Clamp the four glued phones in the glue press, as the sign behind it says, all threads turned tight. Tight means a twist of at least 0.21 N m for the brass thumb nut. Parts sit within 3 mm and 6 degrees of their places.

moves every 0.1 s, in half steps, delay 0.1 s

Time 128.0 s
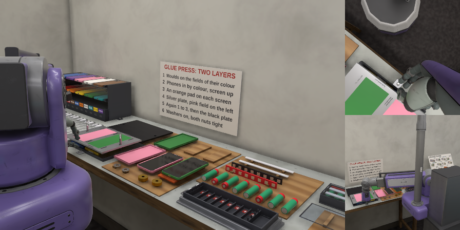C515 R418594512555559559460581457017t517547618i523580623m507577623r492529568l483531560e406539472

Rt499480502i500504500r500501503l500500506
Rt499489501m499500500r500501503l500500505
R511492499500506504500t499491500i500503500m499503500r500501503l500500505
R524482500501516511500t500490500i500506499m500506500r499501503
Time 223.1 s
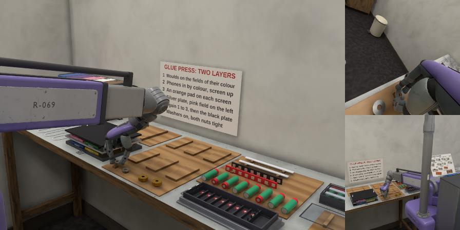C515 R457601482496600501402496522015t515531622i524560622m506563623r492529570l484530560e473548458

Rt500507498m500496499r500499496l500501498
Rt500506498i499499500m500497499r500500497l500501499
R500492500t500506498l500501501
R492460512500502500500r500501499l500500502
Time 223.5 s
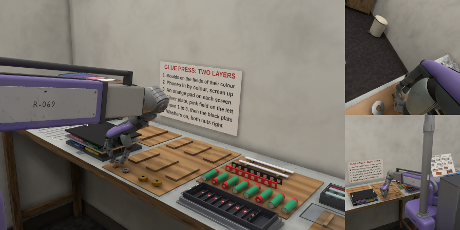C515 R457601482496600501402496522016t515531622i523561623m506563623r492528567l483531558e473548458

R482430528500506500500
R465436554502514499500t500507498i500497500m500496499r500501498
R452462577502520499500t500509497i500496499m500495498l501500500
R443480590500522500500t500510497m500494498r500500497l501500499
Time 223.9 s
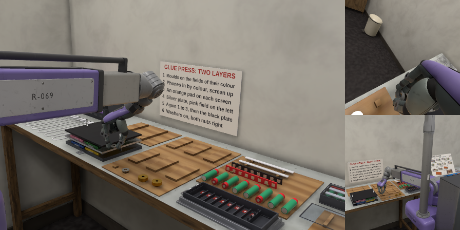C515 R452590490497600501404497528016t515531622i523561623m506563623r492529567l483531559e470539462

R440484594501522502500t501511497i499496499r500500497
R440484594503522501500t501513496i499495499m500493497
R442484593503522501500t501515495i499493499m500491497
R442484593502522499500t501514495r499500498
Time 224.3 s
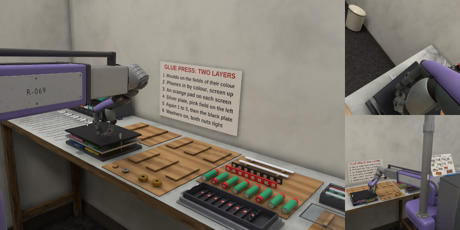C515 R441587509497600501409497542015t515532621i524561622m506563623r492529565l483531557e460536475

R442486593502522499500t501512496i499495499m500493497
R442486593504522500500t501509497i499497499m500494497
R442486593504522500500t501507498i499499500m500496498
R442484593503522501500t501506499
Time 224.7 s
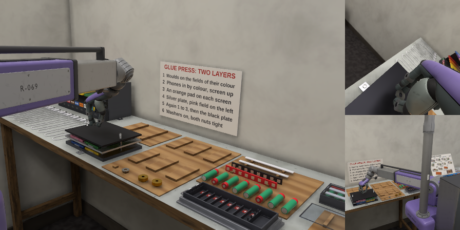C515 R429585528498600502417497555015t514531622i524560622m506563623r492529565l483531557e449534489

R443488590503522501500t500506498r500501499l500500502
R450508578502518499500t500508497
R462528560502514499500l501500501
R478526534t501509497i500497499m500495498
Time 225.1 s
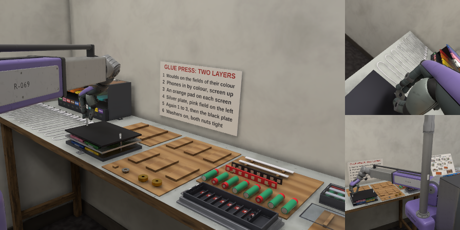C515 R418585545498600502425497566016t515531621i523560622m506563623r492529565l482531558e438533503

R492512510503504501500t501511497i500495499m500493498r500500498l501500500
hold
Rl501500500
Rt501510497i499496499
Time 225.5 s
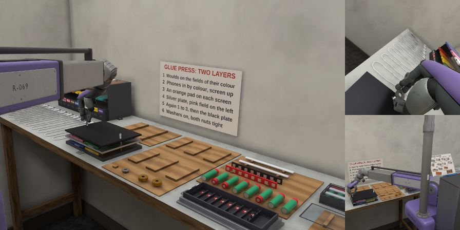C515 R416587548498600503427496568015t515531622i524560622m507563623r492529564l483531557e435536506

R501500497502500499500t501507498i499499500m499496498
R502500495t501505499i499500500r499500499l501500501
R502500495502500499500t500504499m500497499r499500501l501500503
Rr499500502l501500504
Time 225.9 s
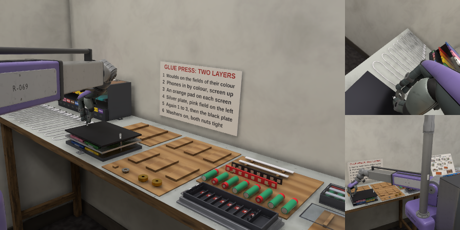C515 R416588548499600504427496568016t515531622i523561623m506563623r492529564l483531557e435537505

R501502497t500506498i500498500
R501508497m500496498
R501508497
hold
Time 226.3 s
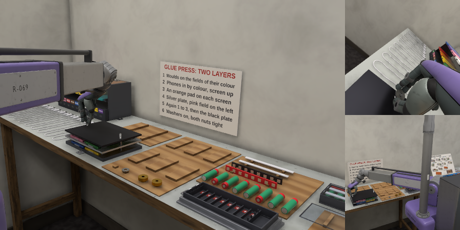C515 R416589548499600504427496568016t515531622i524561623m507564623r492529567l483530560e435538505

R501500497t500506498i499497499m499495498r500500498l501501500
Rt501507498m499494498r500500497l501501499
Rt501508498i499496499r500500496
Rt501510497i499495499m500493498l500500499
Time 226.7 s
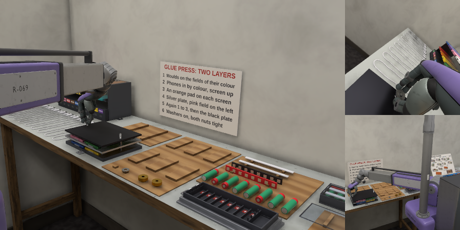C515 R416590548499600504427496568016t515531621i523561622m506564623r492529566l483531559e435538505

Rt501511497
Rl501500499
R501496497t500510497
Rt500508497
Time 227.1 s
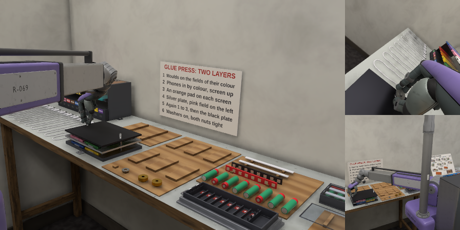C515 R417590548499600504427496568015t515532622i523561623m506564623r492529564l483531557e435538505

Rt500506498i500496499m500494498
Rt500505498i500497499
Rl501500501
R500498496t500508497i499496499m500493497
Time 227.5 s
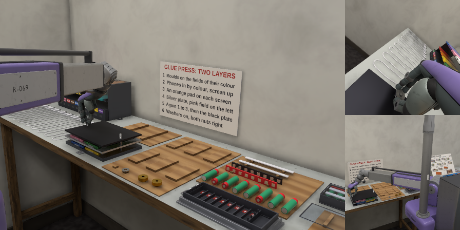C515 R417590548499600504427496568016t515531621i524561622m506564623r492529564l483531557e435538505

R500504496t500510497i499495499m500492497
R501512497t501511497i499494499
R501510497t501512496i499493498m499490496
Rt501510497i499495499m499492497
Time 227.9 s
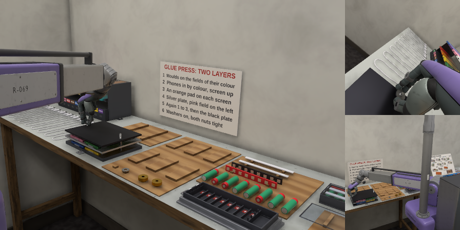C515 R417591548499600504427496568015t515532621i524560622m507564623r492529564l483531557e435539505

Rt500503499i500499500m500497499l501500500
Rt500499500i500501500m501500500r500500499l500500499
Ri500501500m501501500r500500501l500500501
Rt500499500i500501500m500501500r500500501l500500501
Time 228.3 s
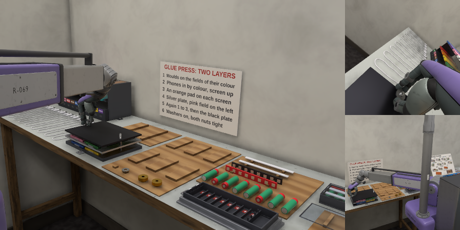C515 R417591548499600504427496568017t514531621i524561623m507565623r492529564l483531557e435540505

Rt500499500i500502500r499500500
Rt500496500i500504500m500503500r500500499
Rt500493500i500506500m500506499r500500503l500500503
Rt501492500i500506500m500505499r500499505l500500505
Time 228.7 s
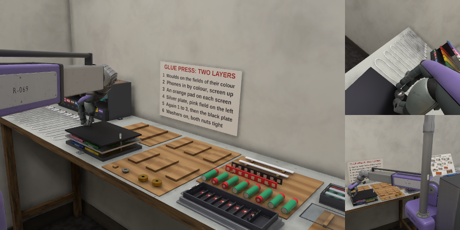C515 R417591548499600504427496568022t514529621i524565623m507568624r492529565l482531557e435540505

Rt501493501m499502500r499501509l500501509
R501494497t501495501i500502500r499502507l500501505
R501474497
R501454497t500500501i500501500r500501503l500501502
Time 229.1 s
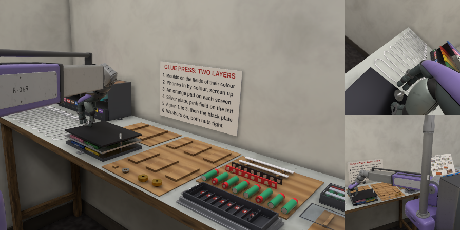C515 R417591548499600504427496568034t515521622i524570623m506571623r492530574l482531565e435540505

R499458498t500503500r500501503l500501505
Rl500501505
hold
Rr500500501
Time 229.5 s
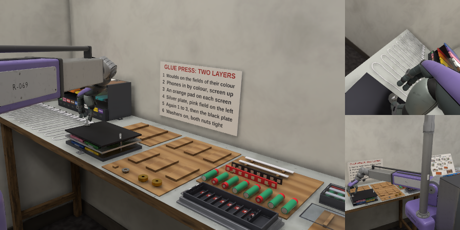C515 R416585548499600504427496568032t515523622i524570623m506571623r491531578l482532570e435534505

hold
R514496478
R536492446
R555494415
R564502400
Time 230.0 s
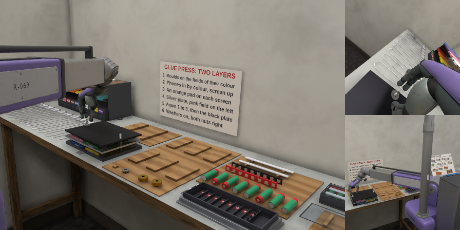C515 R420585544499600504427496568032t515524622i524570623m506571623r491531578l482532570e438534500

R565508397
R567512398
R567512398
R567512398496500502500
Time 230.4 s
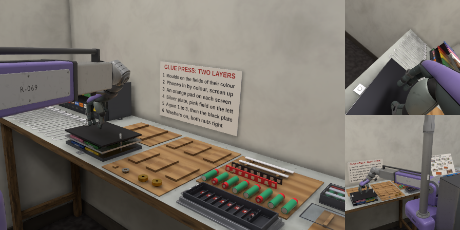C515 R433586524499600505427495568032t515524622i524570623m506571623r491531579l482532570e448535481

R568512396
R569512397
R567512398
R567512398497498499500
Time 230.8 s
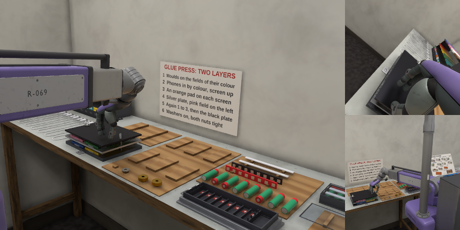C515 R446589503498600504427495568032t515524622i524570623m506571623r491531579l482532570e459538463

R567512398
R569514397
R560530410
R542556434
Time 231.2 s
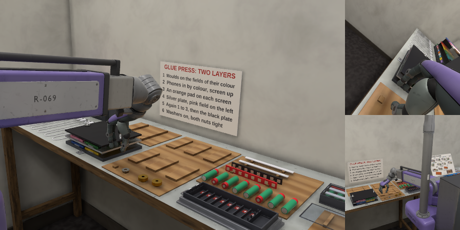C515 R459591483498600504426496567032t515524622i524570623m506571623r491531579l482532570e469540445

R525560460
R511534482
R505508496
hold
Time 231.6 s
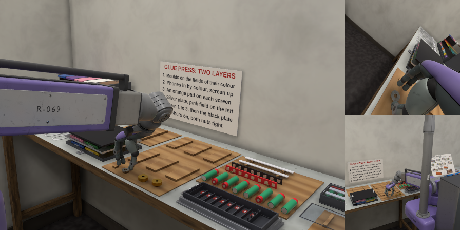C515 R465601474498600503426496567032t515524622i524570623m506571623r491531579l482532570e474547437

hold
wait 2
R499500498
hold
hold
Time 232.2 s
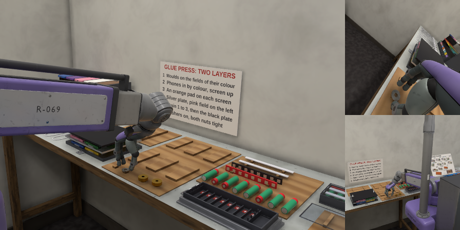C515 R466601474498600503426496567032t515524622i524570623m506571623r491531579l482532570e474547437

hold
R501512497498500501500
R501526497
R501522497
hold
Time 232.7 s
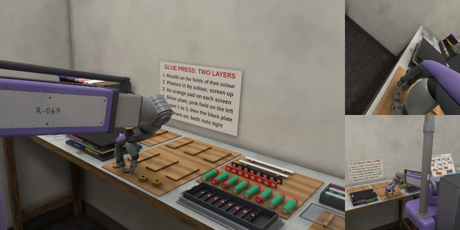C515 R466604474498600502426497567032t515524622i524570623m506571623r491531579l482532570e474550438

R499500498t499501500
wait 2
Rt500503500i500497500m500495499
Rt500505500i500496500m500494499
Ri500496500m500494500
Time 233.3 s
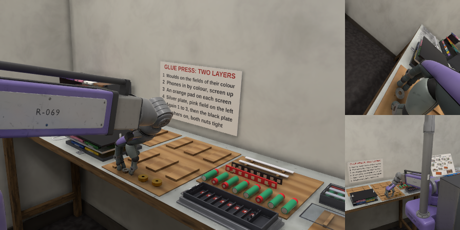C515 R466605474498600502426497567031t515524622i524570623m506570623r491531579l482532570e474550438

Rt500505500i500496500m500496500
Rt500505500i500496500m500497500
Rt500505500i500496500
Rt500502500i499500500
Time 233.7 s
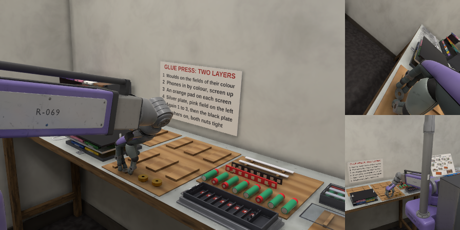C515 R466605474498600502426497567021t515528622i524564623m506564623r491531579l482532570e474550438

Rt501508497i499497499m500496498r500499498l501500499
Rt501514495i499494498m500493497r500499496l501499496
Rt502517494i499491498m500491497
Rt501512496i499492498m500493498r500499496l502499496
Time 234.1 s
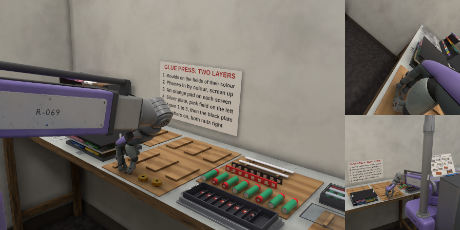C515 R466605474498600502426497567016t515532621i524564623m506562622r492531577l482532568e474550438

Rt501509497m500495498r500499496l502500496
R501490497r500499496l501500496
R501476497r500499496l501499496
R501472497i499494499r500499496l500499496
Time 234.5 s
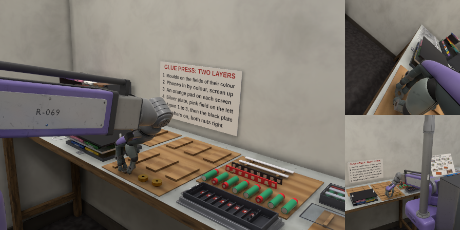C515 R465604474498600502426497567016t515532621i524563623m506561622r492530572l484531563e474550438

R500482500t501511497m500496499r500499496l500500496
Rr500499496
Rr500500496
hold
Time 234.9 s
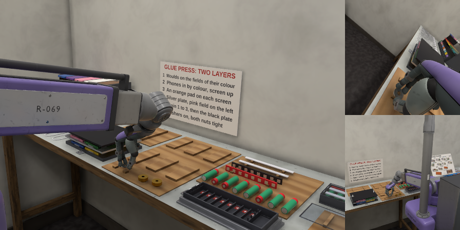C515 R466601474498600502426497567016t515532621i524563623m507561622r492528568l483531558e474547438

R499496503t501508497r500500497l500500499
R493478528501500502500m499496499r500500497
R485458558t501507498i499494499m499497499
R480448580499500503500
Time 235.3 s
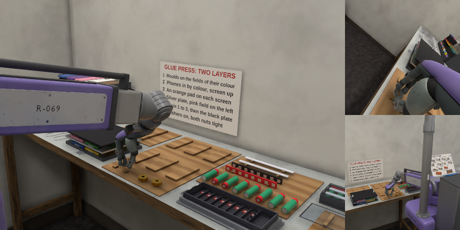C515 R465600476497600502426496567016t515531621i524563623m506561622r492528565l483531556e474546440

R479452587t501509497r500501498
R478454590501502502500t501510497
R477454588501502502500t502512496i499493498m500495498
R477454588502500504500
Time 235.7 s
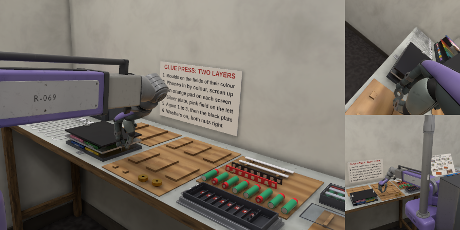C515 R461590493496600501426496568016t515531622i524563623m506561622r492529564l483531556e472539455

R480460584t502511497
R483492572501500502500t502514496i498491498m500494498
R487522552t502516495i498490498m500493498
R493526528
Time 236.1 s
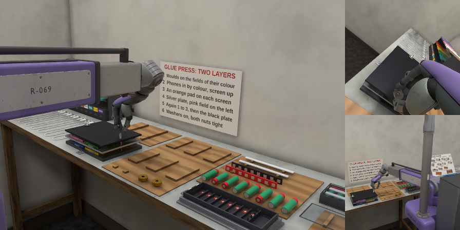C515 R456584510495600501426496568015t515531622i524563623m506560622r492529564l483531556e470534472

R497512508t501513496i499492498m500494498
Rt501507498i500496499m500498499
Rt501505498i500497499m500499499l501500502
Rt501504499i499497500m500500499r499500502l501500504
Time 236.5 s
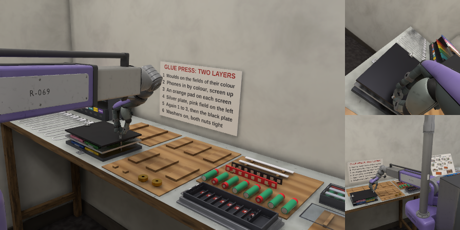C515 R455588514494600501427495568015t515531622i524563623m506560623r492529564l483531556e469537475

Rr499500503l501500506
Rt501507498i499495499m500498499r500500503
R501496497t501508498m500497499r500501500l500500502
Rt501507498r500500497
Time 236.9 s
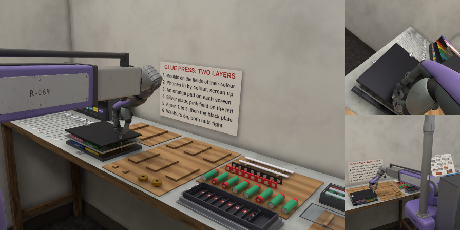C515 R455588514494600501427495568017t515531622i524563623m506561622r492529568l483531560e469537475

Rt501508498i499495499l501500500
Rr500500497l501500499
hold
hold
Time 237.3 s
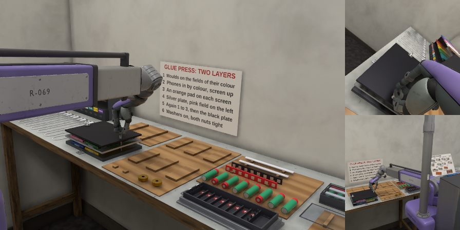C515 R455587514494600501427495568016t515531622i524563623m506561622r492529566l483531559e469537475

R501500497497500499500
R501502497497500497500t501506498
R501506497m500498500l501500501
R500510496l501500502
Rr499500500
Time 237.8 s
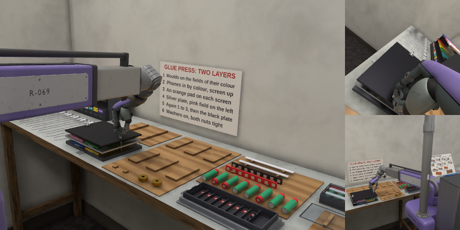C515 R456588514496600500427497568016t515531622i524563623m506561622r492529566l483531559e469537476

R501502497
Rt501505499i499495499
Rl501501502
Ri499496499r500501500
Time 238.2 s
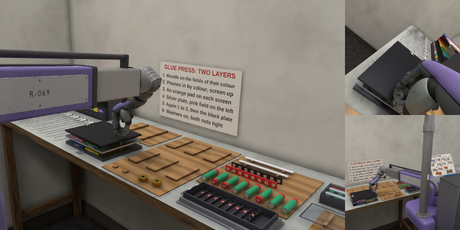C515 R456589514496600499427497568016t515531622i524563623m506561623r492529567l483530560e469538476

R501502497m500498499l501500502
R501512497t500504499r500500501l501500502
R501514497t500505499
Rt501506498i500495499r500500499
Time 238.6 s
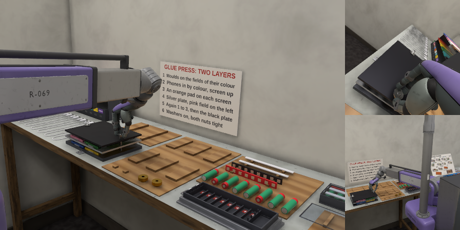C515 R456591514496600499427497568017t515531622i524563623m506561623r492530569l483531561e469539476

Rt501503499i500498499m500499499r500500499
R500500496t501500500i499500500m500500501l500500499
Rt500499500i499501500m500501500
Rt500499500i500501500
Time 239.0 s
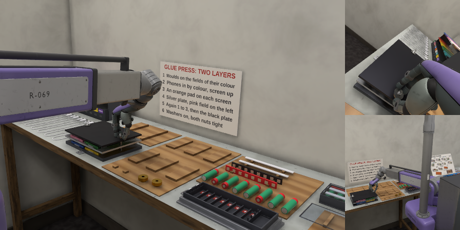C515 R456592514496600500427497568017t515530622i524564623m506561623r492530569l483531561e469540476

Rt500499500i500501500m500502500
Rt500498500i500501500m500502500
Rt500495500i500504500m500507501r500500501l500500501
Ri500506500m500511501r499500503l500501505
